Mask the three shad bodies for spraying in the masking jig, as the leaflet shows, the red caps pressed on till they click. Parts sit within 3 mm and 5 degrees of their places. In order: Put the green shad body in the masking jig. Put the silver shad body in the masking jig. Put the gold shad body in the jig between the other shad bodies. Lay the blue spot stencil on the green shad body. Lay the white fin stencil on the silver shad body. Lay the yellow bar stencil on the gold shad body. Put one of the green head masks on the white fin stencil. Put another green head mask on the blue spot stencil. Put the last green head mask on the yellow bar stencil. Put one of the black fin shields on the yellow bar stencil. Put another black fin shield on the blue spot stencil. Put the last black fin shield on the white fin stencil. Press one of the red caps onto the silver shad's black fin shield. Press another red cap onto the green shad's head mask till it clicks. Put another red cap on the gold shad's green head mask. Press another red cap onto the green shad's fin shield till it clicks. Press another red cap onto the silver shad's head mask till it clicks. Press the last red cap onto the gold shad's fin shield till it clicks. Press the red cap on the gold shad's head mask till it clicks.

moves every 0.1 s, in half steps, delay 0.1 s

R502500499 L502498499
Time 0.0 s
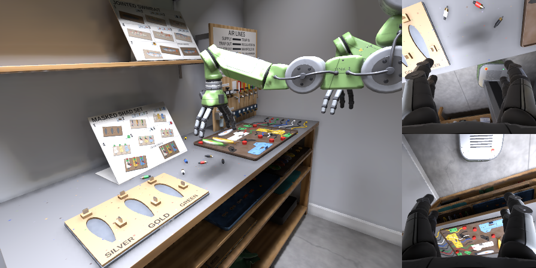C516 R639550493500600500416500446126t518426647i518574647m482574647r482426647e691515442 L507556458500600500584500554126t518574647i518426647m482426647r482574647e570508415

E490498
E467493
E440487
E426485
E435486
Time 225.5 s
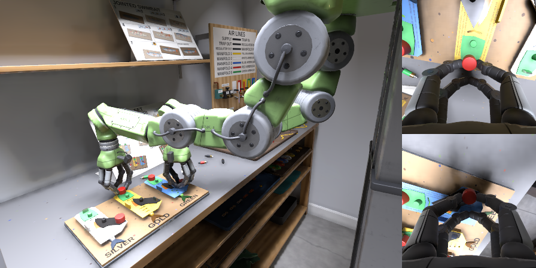C516 R472596433501600500594500465020t519483647i518519646m482506642r482494642e548548438 L418595428500600500449500414019t518518646i518483645m482495642r482506642e486533390

hold
Rt500507497i500489496m500496498r500504498 Lt500490497i500514495m500507497r500493497
Rt500501500i500499500m500499500r500501500 Lt500501500i500501500m500501500r500499500
Rt500499500i500501500m500501500r500499500 Li500499500m500499500r500501500
R502496499t500499500i500501500m500502500r500498500 Lt500501500i500499500m500499500r500501500
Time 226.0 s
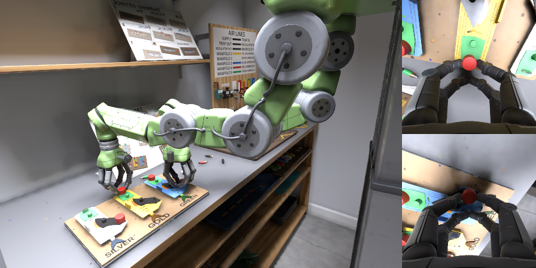C516 R472596433500600500594500465023t519482647i518520647m482507642r482493642e548548438 L418595428500600500449500414022t518519647i518482646m482494643r482507643e486533390

Rt500498500i500502500m500502500r500498500 Lt500501499i500499499m500498499r500502499
Rt500498500i500502500m500503500r500497500 Lt500502499i500498499m500498499r500502499
Rt500492499i500508499m500513502r500487502 Lt500509499i500491500m500486502r500513502
Rm500516503r500484503 Lm500483504r500516504
Rt500495500i500505500m500515503r500485503 Lt500505501i500494501m500484504r500515504
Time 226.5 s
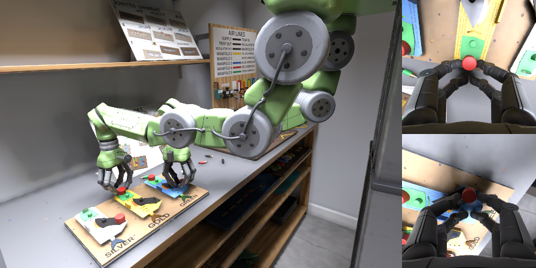C516 R472596432500600500594500465030t519478647i518524647m482511643r482489643e547548438 L418595428500600500449500414029t518523646i518478646m482490642r482511642e486533390

Ri500501500 Lm500490503r500510503
R503492501m500505501r500495501 L503490501m500495501r500505501
R503478501i500499500m500503501r500497501 L503478501
R504462509500502500500 L512464504500498500500m500498500
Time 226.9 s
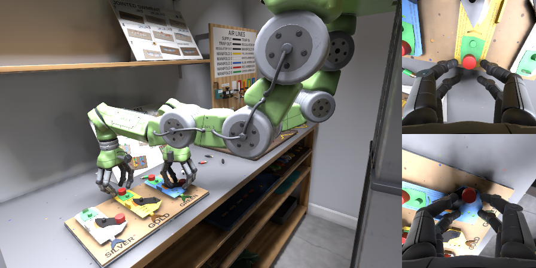C516 R472595432500600500594500465039t519473647i518528646m482525646r482475646e547548438 L418595428500600500449500414040t518528647i518472647m482474646r482526647e486532390

R507448527500504500500 L532452512500494500500r500501500
R511452555500506500500 L560454524500490500500
R519470587500510500500 L587472535500484500500
R521488607500514500500 L604488542500482500500
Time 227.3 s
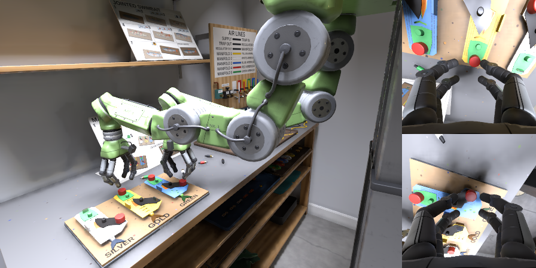C516 R472587438500600500593500463039t519473647i518528646m482527646r482473646e548544440 L423587430500600500453500412040t518528647i518472647m482473646r482527647e490530390

R521496615500516500500 L611496545499480498500
R521498615500516500500 L610498543499480498500
R520500613502514499500 L610500543501480497500
R518498611502514499500 L610500543501480497500
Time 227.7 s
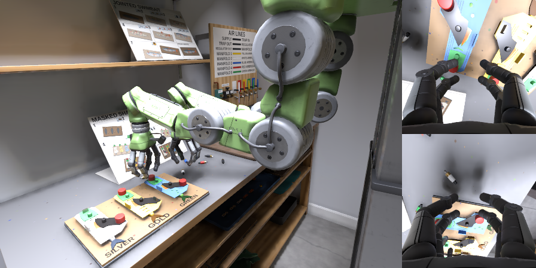C516 R476585461500600499588500453039t519473647i518528646m482527646r482473646e550543449 L445585439499600500465500406040t518528647i518472647m482473646r482527647e505532389

R518498611502514499500 L610500543501480497500
R521498612500514500500 L610500543499480498500
R521498612501514502500 L610500543499480498500
R519498613503516501500 L610500543501480497500
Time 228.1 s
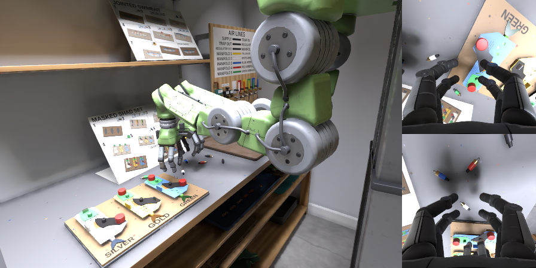C516 R480585484501600499583499444039t519473647i518528646m482527646r482473646e550542459 L467585448499600500479500402040t518528647i518472647m482473646r482527647e517532388

R518498611503516501500 L609500542501480497500
R518496611503514501500 L599500538501482497500
R520498610501514502500 L586500533501484497500
R518498611501514502500 L562500523501488497500
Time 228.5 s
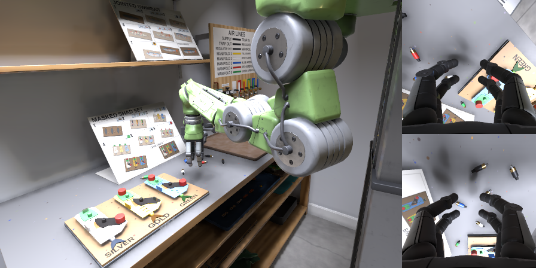C516 R484585508500600499577499436039t519473647i518528646m482527646r482473646e548539470 L489585456499600500493500400040t518528647i518472647m482473646r482527647e525532388

R518498611503514501500 L531500510
R517496602503514501500
R516496586503512501500
R511496558503508501500
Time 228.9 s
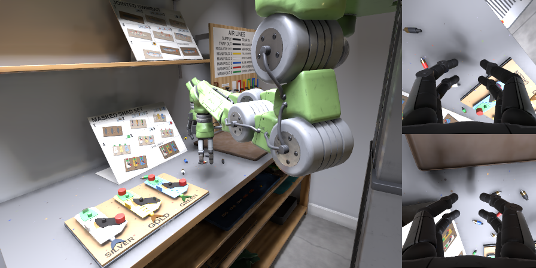C516 R488585531501600499570499428039t519473647i518528646m482527646r482473646e546534483 L497585460500600500498500400040t518528647i518472647m482473646r482527647e527532389

R505496525
hold
R499498496
hold
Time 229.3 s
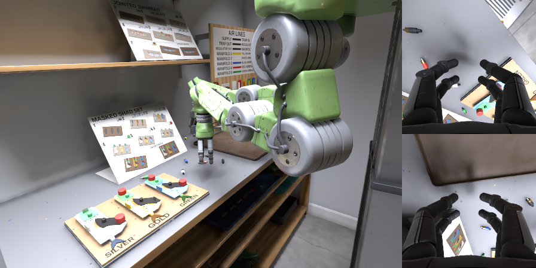C516 R489585539500600499567499426039t519473647i518528646m482527646r482473646e546532487 L497585460500600500498500400040t518528647i518472647m482473646r482527647e527532389

hold
hold
hold
R499498496 L499500496
hold
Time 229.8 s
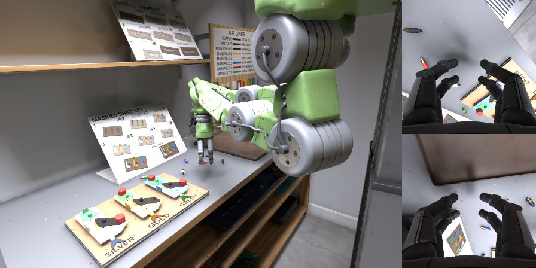C516 R489585539500600500567500426039t519473647i518528646m482527646r482473646e545532487 L497585460500600500498500400040t518528647i518472647m482473646r482527647e527532389

R499498496
hold
hold
R502498496
B500496499
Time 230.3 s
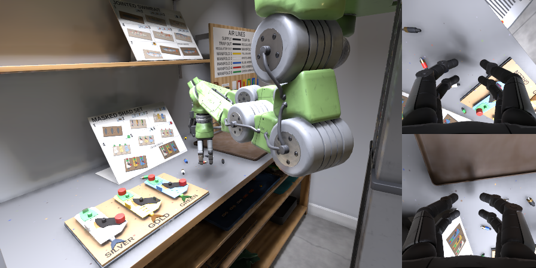C516 R488585539500600500567500426039t519473647i518528646m482527646r482473646e545532487 L496585460500600500498500400040t518528647i518472647m482473646r482527647e527532389

B501488496
B502479494
B502470491
B502463489
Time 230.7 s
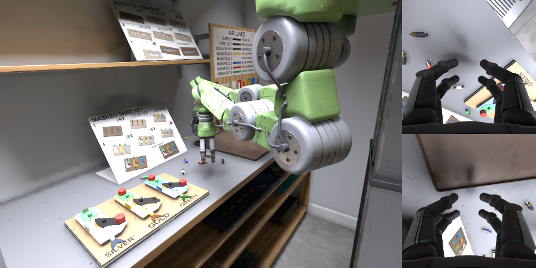C516 R493585544501600501566500425039t519473647i518528646m482527646r482473646e548532491 L500585465501600501497501400040t518528647i518472647m482473646r482527647e529532393

B503455486
B504449485
L502498499 B504444483
B504441482
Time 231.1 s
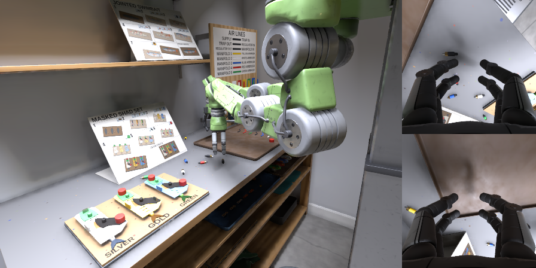C516 R509585564500600500563500422039t519473647i518528646m482527646r482473646e561532508 L513585485501600500493500400040t518528647i518472647m482473646r482527647e538532410

B504437481
B504435481
B504435480
B504436480
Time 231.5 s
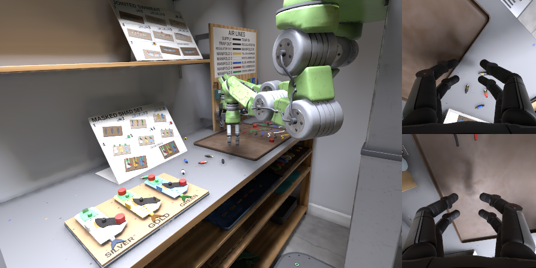C516 R533585591500600500559500419039t519473647i518528646m482527646r482473646e581532530 L532585511501600500487500401040t518528647i518472647m482473646r482527647e553532435

B504437481
B504440482
B503445483
B503450485
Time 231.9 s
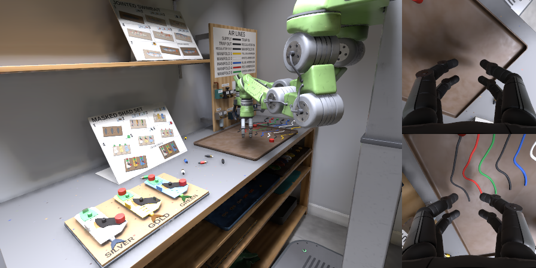C516 R558585616500600500554500416039t519473647i518528646m482527646r482473646e603532553 L553585536500600500482500402040t518528647i518472647m482473646r482527647e569532459

B503456487
B503464489
B502472491
B502480494
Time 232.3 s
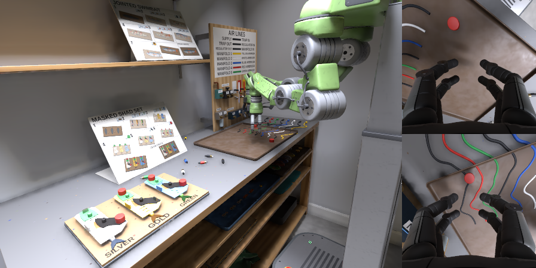C516 R575585631500600500551500414039t519473647i518528646m482527646r482473646e619532568 L567585552500600500478500402040t518528647i518472647m482473646r482527647e582532475

B501488497
hold
hold
hold
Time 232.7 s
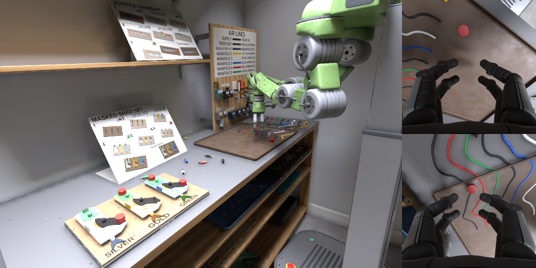C516 R579585635500600500551500414039t519473647i518528646m482527646r482473646e624532572 L570585556500600500477500403040t518528647i518472647m482473646r482527647e586532480

hold
hold
hold
hold
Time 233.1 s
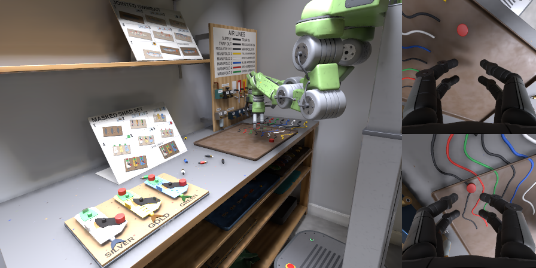C516 R579585634500600500551500414039t519473647i518528646m482527646r482473646e624532572 L570585555500600500477500403040t518528647i518472647m482473646r482527647e586532480

hold
hold
R501520490t500495499i500504500m500505500r500495500 L521508498500504500500t500505500i500496500m500495500r500505500
R501542484500502500500t500489499i500510500m500511500r500489500 L544516500500508500500t500510500i500490500m500489500r500511500
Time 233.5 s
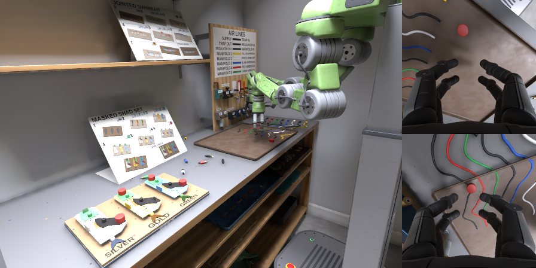C516 R579585634500600500551500414039t519473647i518528646m482527646r482473646e624532572 L570585555500600500477500403040t518528647i518472647m482473646r482527647e586532480

R504554484t500489500i500510500m500511500r500489500 L561528500500510500500t500510500i500490500
R501546490e503516494 L565534501500510500500
R503530494 L551542499500508500500
R500508497 L531540499501506499500
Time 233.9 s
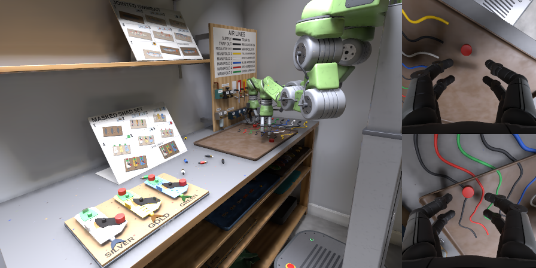C516 R579596632501600499550499413059t519462647i518537646m482538646r482462647e625537570 L583592556500600499470500404059t518538647i518463647m482462646r482537647e589534479

L514528497r500501500
hold
hold
hold
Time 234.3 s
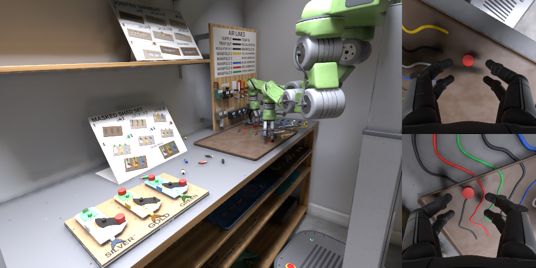C516 R579596632500600500550500413060t519461647i518538646m482538646r482462646e625537570 L585596556501600500469500405060t518538647i518462647m482462646r482538646e590537479

hold
R501512499t500503500i500497500m500497500r500503500 L499512499t500497500i500503500m500503500r500497500
R501526499t500509500i500492500m500492500r500508500e499502501 L496526499500502500500t500491500i500508500m500508500r500492500e499526504
R501528499t500512500i500488500m500488500r500512500e499498501 L496530499t500488500i500512500m500512500r500488500e497530503
R500520497t500512500i500488500m500488500r500512500 L499522499t500488500i500512500m500512500r500488500
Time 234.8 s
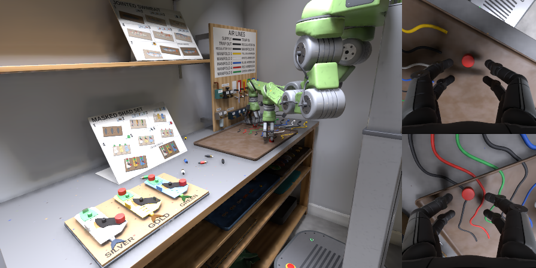C516 R579599632500600500550500413055t519464647i518536646m482536647r482464647e625537570 L585599556501600500468500405055t518535647i518464647m482464646r482536647e590539479

R499510499t500513500i500488500m500488500r500512500 L500512497t500487500i500512500m500512500r500488500
Rt500513500i500489500m500488500r500512500e499510499 Lt500488500i500512500m500512500r500488500
Rt500502500i500498500m500498500r500502500 Lt500494500i500507500m500510500r500490500
Rt500505498i500492498m500491498r500509498 Li500502500m500505500r500495500
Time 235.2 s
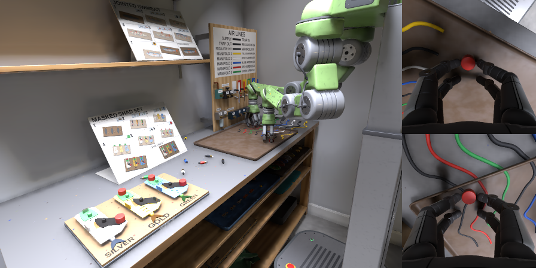C516 R579602633500600500550500413025t519480647i518522646m482522647r482478647e625538570 L585602556501600500468500405025t518519647i518478647m482478647r482522647e590541479

Rt500510495i500484494m500486494r500514494 Lt500496498i500505498m500502499r500498499
Rt500514494i500480492m500481492r500519492 Lt500490497i500512496m500508497r500492497
Ri500482493m500486494r500514494 Lt500485494i500520492m500515493r500485493
Rt500514495i500481493 Lt500484494i500522492m500516493r500483493
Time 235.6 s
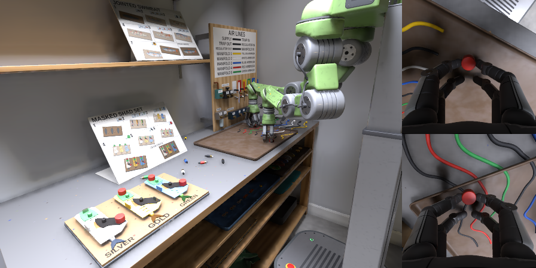C516 R579602633500600500550500413021t519482646i518519646m482509642r482491642e625538570 L585602556501600500468500405022t518518647i518479647m482485646r482515646e590542479

Rm500495499r500505499 Li500523491m500512495
Lm500507497r500493497
R501494496i500481493 L501496499i500521493m500506498r500494498
R501484496 L501486499t500487495i500520493m500505498r500495498
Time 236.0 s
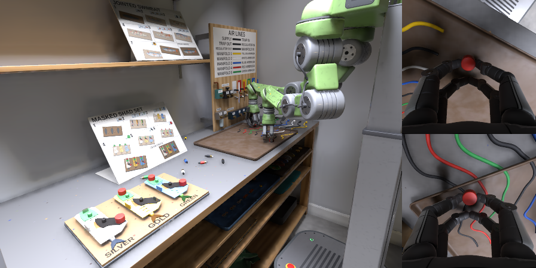C516 R579602632500600500550500413019t519484645i518519646m482506642r482494642e625538570 L585602556501600500468500405020t518516647i518480646m482494642r482506642e590541479

R500470494 L498470496i500519493r500496498e499494501
R494452483500508500500 L484452493m500504498r500496498e496498502
R485442464500522500500e495496482 L466442490500504500500t500488496i500518494m500503499r500497499e490498502
R473454433500542500500e493514463 L433454480500508500500t500489496i500517494e482498499
